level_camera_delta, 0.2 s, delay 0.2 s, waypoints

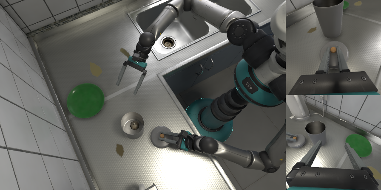R -71 852 364, -40 57 -72, -88 -1 48, 80. L 97 977 163, -76 60 27, 33 0 94, 20. Camera 1831, 0 93 36, 100 0 0

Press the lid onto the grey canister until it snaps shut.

R501500500 L487363503500500500480
